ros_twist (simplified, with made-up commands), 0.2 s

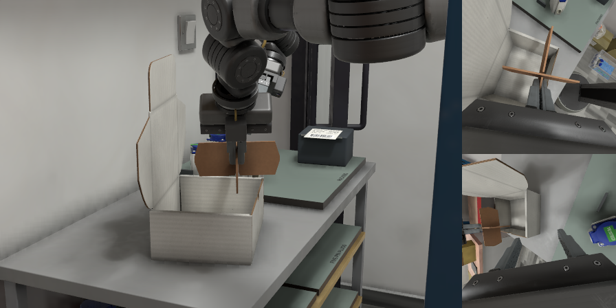R 541 -200 172, 29 54 -79, 13 -84 -52, 73. L 570 54 163, -2 -54 -84, -100 1 2, 2. Base. Camera 573 1090 424, 1 -97 -24, -100 -1 0

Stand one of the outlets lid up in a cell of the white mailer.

right_twist: {linear: {x: 0.097, y: -0.189, z: -0.045}, angular: {x: -0.61, y: -0.26, z: -0.07}}
right_gripper: {position: 0.073}
left_twist: {linear: {x: 0.127, y: -0.047, z: -0.060}, angular: {x: 0.26, y: -0.06, z: -0.37}}
left_gripper: {position: 0.000}
cmd_vel: {linear: {x: 0.000, y: 0.000}, angular: {z: 0.00}}
